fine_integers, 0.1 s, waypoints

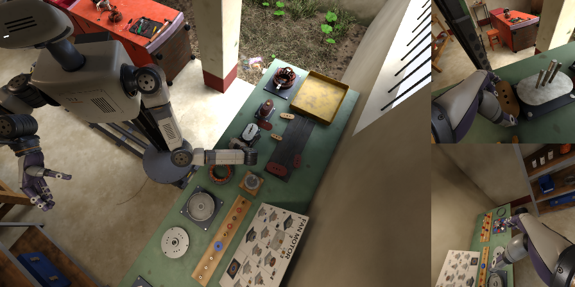R 454 -52 496, 53 73 -43, 66 -67 -33, 96, tips 15 -12 123, 21 106 124, 4 106 125, -13 107 122, -28 104 102. L 159 575 14, -33 26 -91, 62 79 0, 65, tips 15 7 123, 15 -102 124, 6 -43 74, -10 -41 66, -22 -39 59. Base. Camera 590 453 1082, -39 -1 -92, 8 100 -5
45422,-5250,49589,-21297,-6280,-11046,9600,1494,-1202,12307,2112,10564,12424,394,10632,12533,-1255,10667,12163,-2814,10435,10223,15854,57543,1372,-8877,-25763,-1990,6498,1534,736,12349,1513,-10178,12393,644,-4345,7438,-958,-4061,6575,-2160,-3864,5912,0,0,0

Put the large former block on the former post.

45427,-5237,49542,-21296,-6281,-11047,9600,1492,-1200,12307,2112,10562,12425,393,10631,12533,-1256,10666,12164,-2815,10434,10224,15846,57545,1382,-8996,-25722,-2014,4998,1529,-296,12647,1516,-8994,12737,638,-4377,7426,-958,-4061,6475,-2142,-3865,5915,-5,-6,-1
